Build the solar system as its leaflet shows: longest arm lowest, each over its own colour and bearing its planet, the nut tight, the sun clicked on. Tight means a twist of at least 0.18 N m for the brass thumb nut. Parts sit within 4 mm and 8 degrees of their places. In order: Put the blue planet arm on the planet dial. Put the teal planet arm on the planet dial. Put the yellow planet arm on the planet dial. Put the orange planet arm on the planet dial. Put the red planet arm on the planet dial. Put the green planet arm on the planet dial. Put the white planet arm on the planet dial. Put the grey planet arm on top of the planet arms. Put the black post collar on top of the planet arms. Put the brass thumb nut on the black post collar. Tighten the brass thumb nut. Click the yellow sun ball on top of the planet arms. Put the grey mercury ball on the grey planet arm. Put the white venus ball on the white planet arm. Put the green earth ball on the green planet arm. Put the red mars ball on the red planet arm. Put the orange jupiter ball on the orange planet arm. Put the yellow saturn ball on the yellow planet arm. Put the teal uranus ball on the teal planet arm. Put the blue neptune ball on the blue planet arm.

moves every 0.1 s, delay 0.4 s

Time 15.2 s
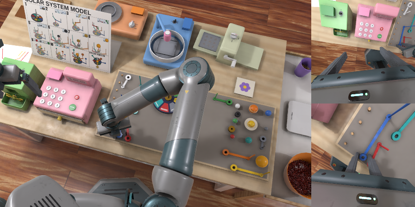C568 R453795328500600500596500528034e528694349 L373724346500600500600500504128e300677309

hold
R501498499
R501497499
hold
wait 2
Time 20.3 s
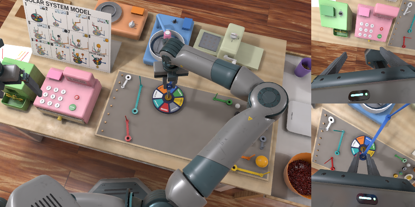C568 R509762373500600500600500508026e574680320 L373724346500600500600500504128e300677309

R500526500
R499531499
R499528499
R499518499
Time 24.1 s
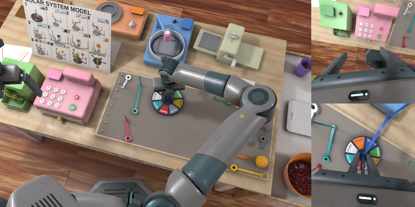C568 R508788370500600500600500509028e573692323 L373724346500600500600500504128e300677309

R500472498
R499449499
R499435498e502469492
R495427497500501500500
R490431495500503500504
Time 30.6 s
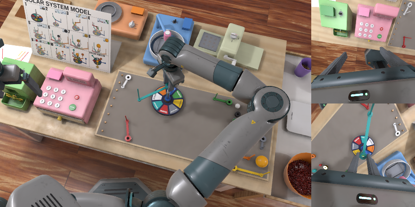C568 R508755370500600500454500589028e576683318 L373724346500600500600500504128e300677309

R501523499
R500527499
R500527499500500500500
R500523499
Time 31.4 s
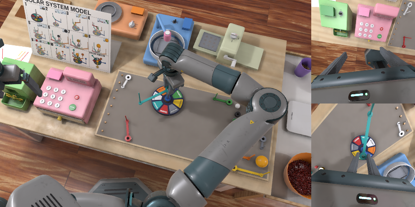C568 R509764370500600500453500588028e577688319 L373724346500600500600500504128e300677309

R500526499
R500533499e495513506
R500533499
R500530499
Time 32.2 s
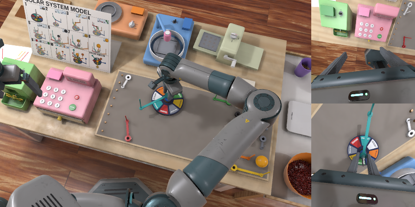C568 R508780370500600500453500588028e576695320 L373724346500600500600500504128e300677309

hold
R500501499500500500512
hold
R500500499
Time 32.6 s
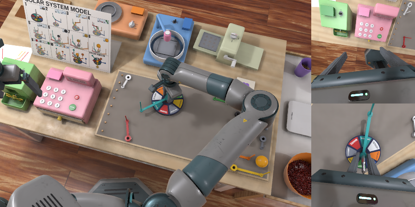C568 R508786370500600500453500588028e576697321 L373724346500600500600500504128e300677309

hold
hold
hold
hold
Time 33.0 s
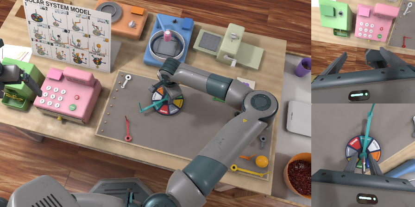C568 R509787370500600500453500588040e576698321 L373724346500600500600500504128e300677309

R500484499
R500466499
R500443499
R501431498e500469496
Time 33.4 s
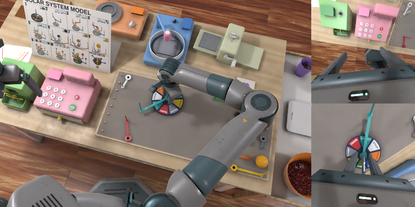C568 R509786370500600500453500588040e576698321 L373724346500600500600500504128e300677309

R505432493500502500500e504469491
R512443485499505500504
R527460469499511500500
R541475453499516500500
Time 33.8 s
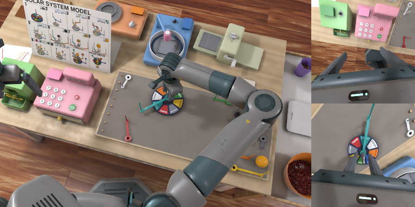C568 R509774370500600500453500588040e576694320 L373724346500600500600500504128e300677309

R552489441500518500500
R556500436500518500500
R557508435499517499500
R557514435499516499500
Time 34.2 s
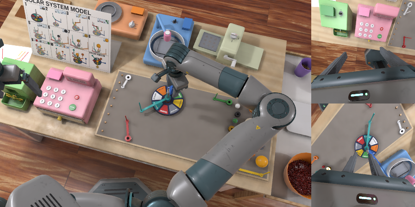C568 R514756364499600500460500592044e581685314 L373724346500600500600500504128e300677309

R556518435499515499500
R556520435499514500500
R556522435499514500500
R556523436499515500500e507533404
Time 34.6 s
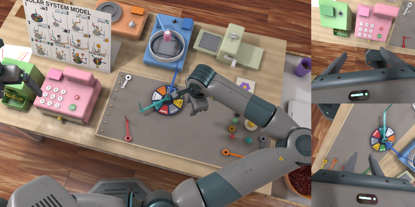C568 R533756343500600501480499598044e596690290 L373723346500600500600500504128e300677309

R555526436499515499500e499533405
R553527438499516499500e491532408
R549528442499516499500e485528415
R545528447499516499500e481523425
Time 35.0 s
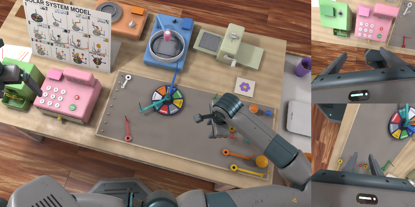C568 R550762324499600501495499600044e606700259 L373724346500600500600500504128e300677309

R534525460499513499500
R523520472500508499500
R512512486500504499500
R505505494
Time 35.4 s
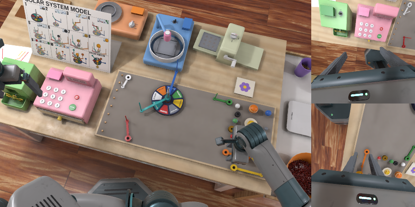C568 R571772300499600500516500599044e604711225 L373724346500600500600500504128e300677309

hold
hold
hold
R499507499
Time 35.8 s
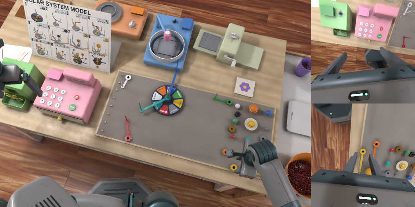C568 R579779291500600500525500597044e599716209 L373724346500600500600500504128e300677309

R498517499
R498529499e500503503
R497535499
R498531499
R499523499
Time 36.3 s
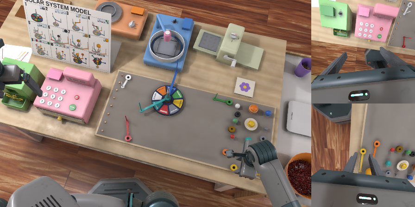C568 R579780291500600500526500597044e599716209 L373724346500600500600500504128e300677309

R499512499
R499505499
hold
hold
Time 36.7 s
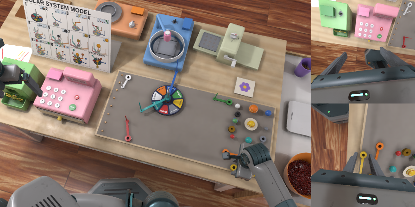C568 R578792291500600500526500597044e599716209 L373724346500600500600500504128e300677309

hold
R500499500500500500460
R500499500500500500460
R500499500500500500467
R499499499
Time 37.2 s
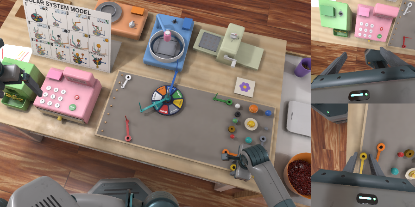C568 R578794291500600500526500597044e599716209 L373724346500600500600500504128e300677309

hold
hold
R500483499e499503499
R499466500
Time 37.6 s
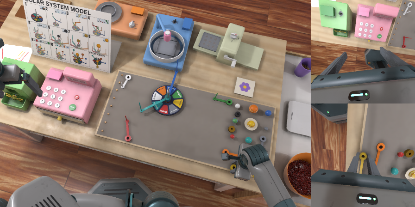C568 R578794291500600500526500597028e599716210 L373724346500600500600500504128e300677309

R495444505
R488432512e509492521
R476430525e516487544
R464437538499501500500e520481568
R454449550e521474585
R448460557
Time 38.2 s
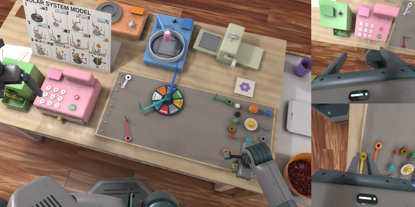C568 R578785292500600500526500597028e599716209 L373724346500600500600500504128e300677309

R444469560500501501500
R442475561
R441481562501501501500
R441485563
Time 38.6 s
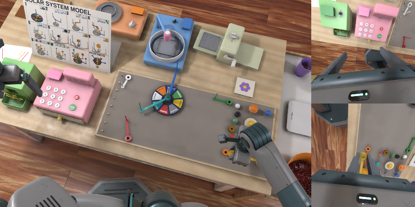C568 R568763303500600500526500596028e604710228 L373723346500600500600500504128e300677309

R441489564e474469592
R441492564501501501500e467470587
R441496564
R442499564
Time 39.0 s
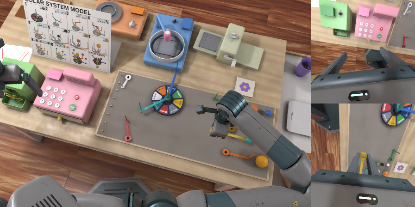C568 R549754324500600499528501596028e605698262 L373724346500600500600500504128e300677309

R445502561501501500500
R450505556
R461508543502501500500
R473510529
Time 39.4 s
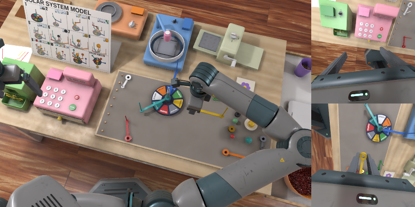C568 R529751346500600499528501596028e595688293 L373724346500600500600500504128e300677309

R486507515
hold
hold
hold
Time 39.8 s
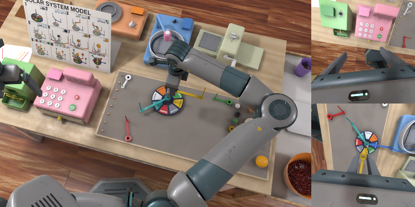C568 R512753366500600498529501596028e579684315 L373724346500600500600500504128e300677309

hold
R501508500500501500500
R501516500
R501526499e499510503
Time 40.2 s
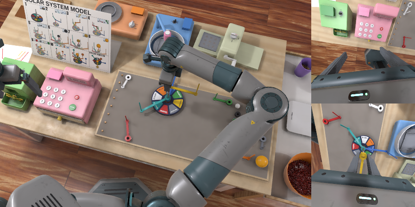C568 R508755369500600500530500596028e576685319 L373724346500600500600500504128e300677309

R500529499e498511504
R500528498
R499522499
R500516499
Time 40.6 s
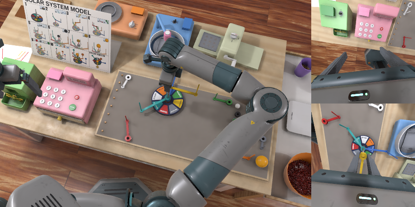C568 R508757370500600500530500595028e576686319 L373724346500600500600500504128e300677309

R500513499
R500519499
R500527499
R500533499
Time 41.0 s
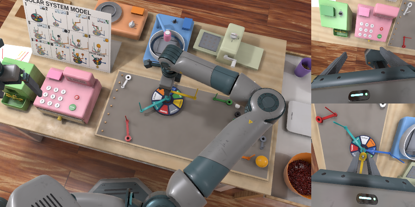C568 R508767370500600500530500595028e576690319 L373724346500600500600500504128e300677309

R500533499
R500525499
R500516499
R500507499
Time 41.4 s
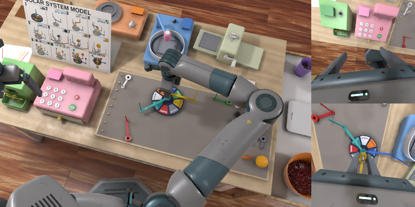C568 R508773370500600500530500595028e576693320 L373724346500600500600500504128e300677309

hold
hold
hold
R500500499500500500512
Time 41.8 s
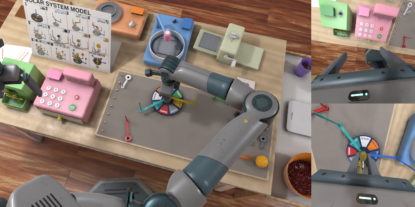C568 R508783370500600500530500595028e576698321 L373724346500600500600500504128e300677309

hold
hold
hold
hold
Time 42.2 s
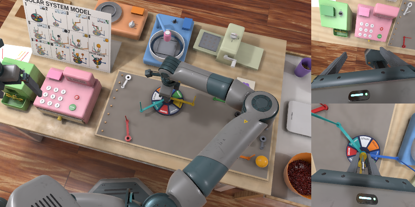C568 R508784370500600500530500595028e576698321 L373724346500600500600500504128e300677309

hold
R499485499e500490500
R500469499
R500446499
R503433496
R512432488
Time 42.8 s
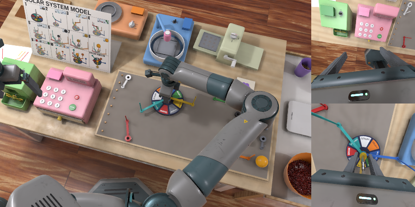C568 R508784369500600500530500595040e576698321 L373724346500600500600500504128e300677309

R523441476
R538460462499499500500e531486458
R549476451
R556494444499499500500
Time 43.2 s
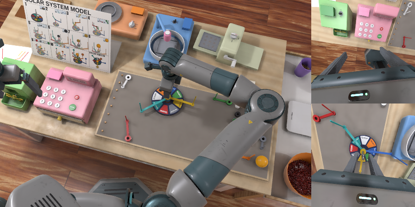C568 R509766369500600500531500595040e577691319 L373724346500600500600500504128e300677309

R558505442499499500504
R558515442
R557520442499499499500
R556525443499499499500
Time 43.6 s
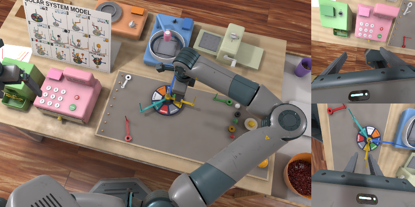C568 R519753359500600500530500595040e587686306 L373724346500600500600500504128e300677309

R555527444
R554531445500499500500
R552533446
R548534450500499499500e501522423
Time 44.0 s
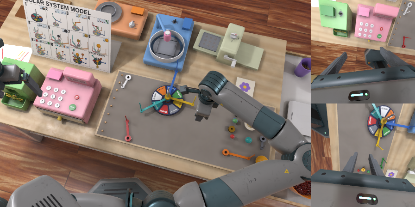C568 R541758337499600500529500596044e600693280 L373724346500600500600500504128e300677309

R542532456499499499500e497519436
R531527468
R521522479
R510513489500499499500
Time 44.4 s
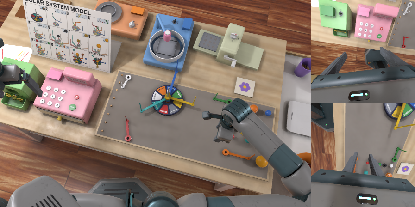C568 R560769319499600501527500596044e606702250 L373724346500600500600500504128e300677309

R504506495
hold
hold
hold
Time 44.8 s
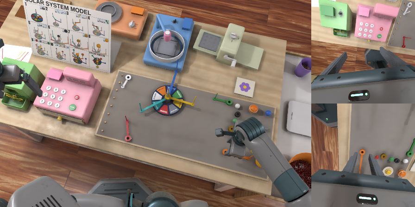C568 R571778309499600500527500596044e605708231 L373724346500600500600500504128e300677309

R499507499
R499517499
R498529499
R498534499
R499531499
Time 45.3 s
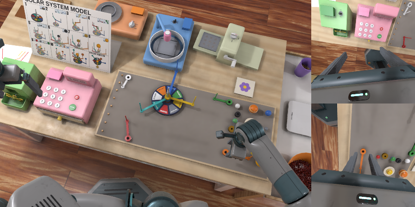C568 R571779308500600500526500597044e605708230 L373724346500600500600500504128e300677309

R499523499
R499513499
hold
hold
